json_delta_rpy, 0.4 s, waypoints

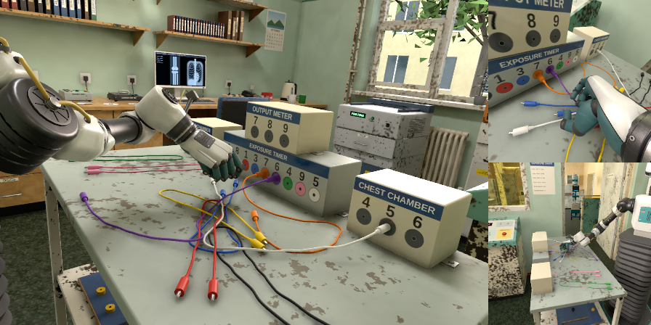R 371 -545 850, 42 -12 -90, -14 -99 7, 14, tips 17 27 107, 17 68 107, 6 44 75, -10 42 64, -22 40 58. Base. Camera -350 -786 1109, 93 25 -27, 28 -96 8

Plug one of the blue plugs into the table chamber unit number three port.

{"arm": {"position": {"x": -32.0, "y": 1.4, "z": -12.7}, "rotation": {"roll": 3.9, "pitch": -1.2, "yaw": 9.8}, "thumb": {"thumb_x": -0.4, "thumb_y": 0.0, "thumb_z": -0.1}, "index": {"index_x": -0.3, "index_y": -0.4, "index_z": -0.1}, "middle": {"middle_x": 0.0, "middle_y": 0.1, "middle_z": 0.2}, "ring": {"ring_x": 0.0, "ring_y": -1.0, "ring_z": 1.9}, "little": {"little_x": 0.1, "little_y": 0.1, "little_z": 0.7}}, "base": {"forward": 0.2, "left": 0.1, "turn_left": 0.0}}
